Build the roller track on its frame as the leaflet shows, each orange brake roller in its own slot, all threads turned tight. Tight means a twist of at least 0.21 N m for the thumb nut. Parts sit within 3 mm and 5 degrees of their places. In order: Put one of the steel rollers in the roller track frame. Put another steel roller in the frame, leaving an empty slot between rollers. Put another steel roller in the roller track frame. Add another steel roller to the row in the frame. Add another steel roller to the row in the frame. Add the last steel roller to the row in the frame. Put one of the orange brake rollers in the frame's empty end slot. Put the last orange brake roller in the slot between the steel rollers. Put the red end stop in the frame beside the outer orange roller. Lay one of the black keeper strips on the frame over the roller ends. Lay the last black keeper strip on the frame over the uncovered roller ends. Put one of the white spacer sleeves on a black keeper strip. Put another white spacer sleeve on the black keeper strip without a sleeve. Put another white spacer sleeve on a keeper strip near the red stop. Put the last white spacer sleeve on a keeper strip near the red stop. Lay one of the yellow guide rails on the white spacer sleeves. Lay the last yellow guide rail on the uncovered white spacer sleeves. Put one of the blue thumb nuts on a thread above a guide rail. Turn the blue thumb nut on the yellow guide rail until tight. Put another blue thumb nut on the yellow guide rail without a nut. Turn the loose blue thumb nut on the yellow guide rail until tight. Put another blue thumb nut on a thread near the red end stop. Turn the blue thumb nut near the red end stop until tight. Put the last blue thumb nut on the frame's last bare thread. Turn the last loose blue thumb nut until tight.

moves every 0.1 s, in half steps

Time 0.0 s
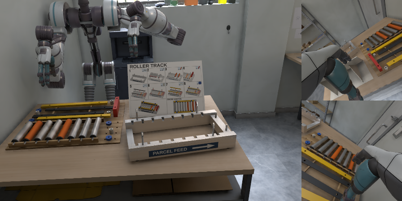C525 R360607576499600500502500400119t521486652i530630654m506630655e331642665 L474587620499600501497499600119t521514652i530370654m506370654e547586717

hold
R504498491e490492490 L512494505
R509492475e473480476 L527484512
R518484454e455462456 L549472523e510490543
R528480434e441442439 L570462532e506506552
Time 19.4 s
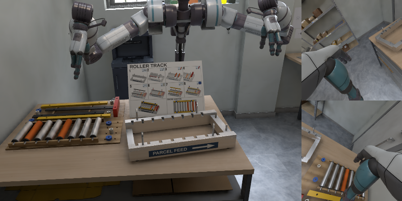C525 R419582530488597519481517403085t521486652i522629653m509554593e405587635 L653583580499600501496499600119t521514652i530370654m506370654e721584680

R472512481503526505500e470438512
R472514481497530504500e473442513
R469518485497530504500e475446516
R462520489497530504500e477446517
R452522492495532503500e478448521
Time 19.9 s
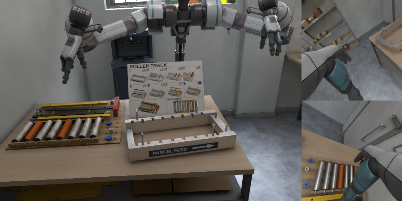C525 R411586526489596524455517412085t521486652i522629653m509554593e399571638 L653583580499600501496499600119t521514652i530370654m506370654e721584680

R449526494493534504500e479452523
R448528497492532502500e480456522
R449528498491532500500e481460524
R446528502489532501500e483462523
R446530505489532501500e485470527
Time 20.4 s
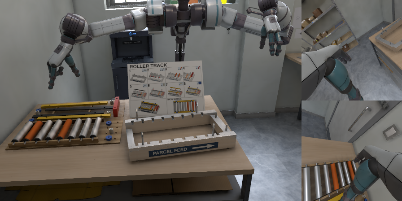C525 R398594525495598520431511429085t521486652i522629653m509554593e394560643 L653583580499600501496499600119t521514652i530370654m506370654e721584680

R440528508489530501500e485468527
R439532513489530501500e486474528
R438530516489528501500e487476526
R439528518489528501500e488478527
R441530521491526500500e489482522
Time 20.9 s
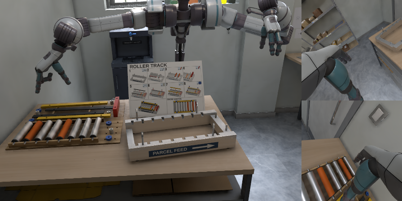C525 R382602528498599512414505449085t521486652i522629653m509554593e391553650 L653583580499600501496499600119t521514652i530370654m506370654e721584680

R445526521491524500500e490484524
R446526523492522502500e491486525
R449526524492522502500e492490523
R453524523491520500500e492492523
R459522520493516499500e494494517
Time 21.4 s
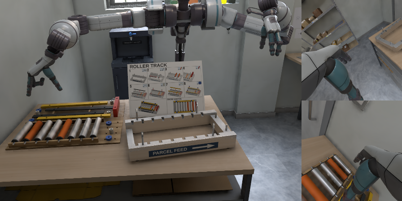C525 R368609534500600505405501468085t521486652i522629653m509554593e389550656 L653583580499600501496499600119t521514652i530370654m506370654e721584680

R465516519494514501500e494492515
R468518517496514500500e496496509
R475514514496510500500e496498514
R481510511498508501500e498498505
R487508509498506501500e498498505
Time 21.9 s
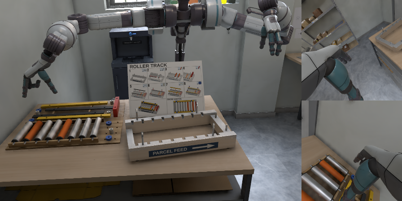C525 R361613538500600500402500478085t521486652i522629653m509554593e387549659 L653583580499600500496500600119t521514652i530370654m506370654e721584680

hold
R498500501
hold
hold
hold
R486512492496504497500t500503501i500497501
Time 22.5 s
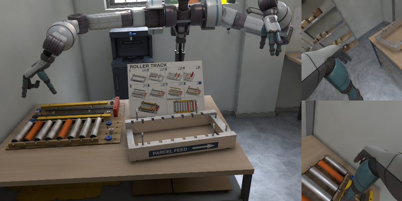C525 R360614538500600500402500479085t521486652i522629653m509554593e387549660 L653583580499600501496499600119t521514652i530370654m506370654e721584680

R472526481493508492500t500507502i500494502
R453544469488510486500t500510501i500491501
R439552456482512485500t500511501i500489501
R428560453480516484500t500510500i500490500
R427564451477518483500t500510500i500491500
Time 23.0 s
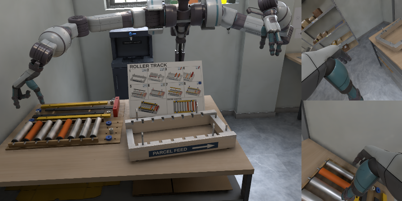C525 R348625529512599488401510489065t522500654i522615655m509554593e390552651 L653583580499600500496499600119t521514652i530370654m506370654e721584680

R431566454476516486500t500509500i500490500e523524451
R441564459480514488500t500510500i500489500e527526449
R463556475485510494500t500509500i500489500
R484548491t500509500i500489500
R495528498t500508500i500490500
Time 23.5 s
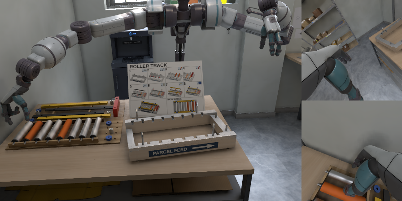C525 R336641520520595474402519497042t522514654i522599655m509554593e396559640 L653583580499600501496499600119t521514652i530370654m506370654e721584680

Rt499509500i500490500
Rt500509500i500495500
Rt500510500i500494500
Rt500502499i500494499m500500499
Rt501513497i503482496m500500497
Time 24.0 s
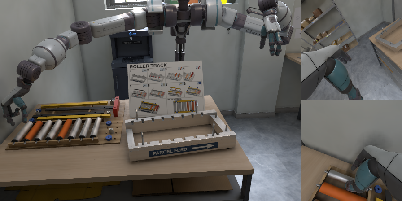C525 R335642520519595473402519497023t521527654i522587655m509554593e396559640 L653583580499600501496499600119t521514652i530370654m506370654e721584680

Rt500501500i500499500m499500500
Rt500504499i500498500m499500500
Rt499497501i498508502m500500502
hold
hold
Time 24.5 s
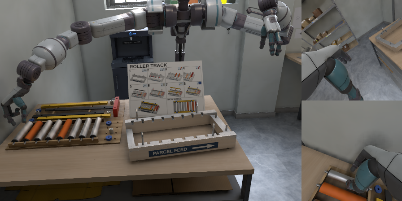C525 R335642520519595473402518497019t521530653i523585655m509554593e396559640 L653583580499600501496499600119t521514652i530370654m506370654e721584680

Ri500502500
hold
R500502500
R503514501
R504528500
R506540499
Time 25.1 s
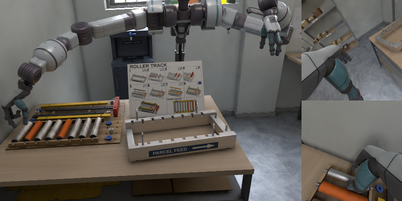C525 R336646520519595473402519497021t521529653i523586655m509554593e396561639 L653583580499600501496499600119t521514652i530370654m506370654e721584680

R505544497500498500500
R504540500
R503530501
R500522500
R500518500
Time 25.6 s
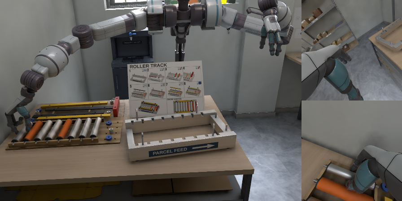C525 R337655520519595474402519496021t521529653i523586655m509554593e398565637 L653583580499600501496499600119t521514652i530370654m506370654e721584680

R502512499
hold
Rt500499500
Rt500501500i500498500
Rt500504500i500495500
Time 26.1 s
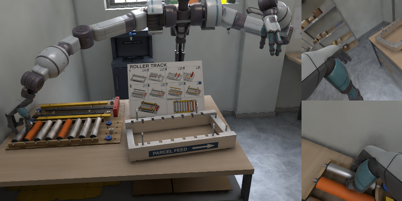C525 R337656520519595474402519496017t521532653i523585655m509554593e398565637 L653583580499600501496499600119t521514652i530370654m506370654e721584680

hold
Rt500498500i500495500
R500500500t501502499i501496499m500500499
Rt501511498i502488497m500500496
Rt502520495i503481494
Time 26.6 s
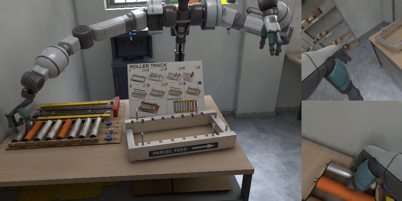C525 R337656520519595474402519496013t521534653i523581655m509555591e398565637 L653583580499600501496499600119t521514652i530370654m506370654e721584680

Rt502522494i503480494m500500496
R500496500i503479494m500500496
R500482500t502521494m500500496
R503460501m500500496e490476510
R512436500m500500496e485464518
